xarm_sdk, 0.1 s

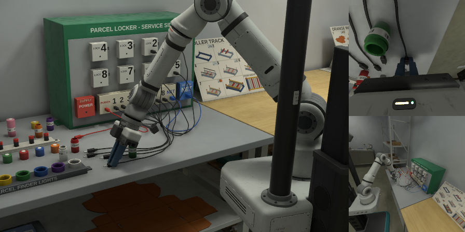R 347 490 15, -10 46 -88, -97 -22 0, 11. Base. Camera -940 721 618, 90 -30 -33, -31 -95 2
arm.set_servo_cartesian([347.3, 489.7, 15.3, -179.7, 28.0, -76.9])
arm.set_gripper_position(84)
base.move(0.0, 0.0, 0.0)

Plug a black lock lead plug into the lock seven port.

arm.set_servo_cartesian([344.6, 484.0, 24.6, -179.6, 27.8, -76.9])
arm.set_gripper_position(0)
